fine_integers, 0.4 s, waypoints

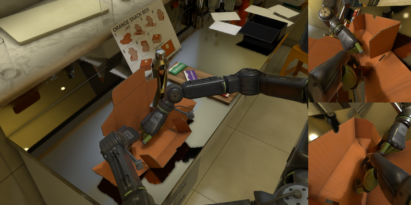R 583 -4 0, 26 1 -97, 2 100 2, 29, tips 14 17 107, 16 78 107, 6 44 74, -10 40 66, -22 39 60. L 610 111 45, 39 -9 -92, 4 100 -7, 0, tips 17 -36 106, 19 -50 107, 7 -46 62, -10 -43 56, -22 -42 51. Base. Camera 115 620 911, 43 -60 -67, -82 -58 -1
58277,-355,-8,382,28832,224,2893,1410,1687,10680,1589,7802,10739,609,4359,7390,-972,3978,6597,-2157,3935,5972,60961,11106,4460,375,27347,-1139,0,1718,-3633,10582,1945,-5033,10713,664,-4645,6242,-996,-4331,5570,-2182,-4164,5134,0,0,0

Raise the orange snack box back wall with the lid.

57889,-726,-2254,308,28967,213,3345,1743,1216,11097,1490,7802,10938,607,4432,7455,-975,3970,6594,-2142,3940,5971,60257,10464,2160,366,29888,-2560,0,1990,-5498,9535,2316,-3460,9500,658,-4595,6346,-1008,-4360,5544,-2119,-4081,5198,0,0,0
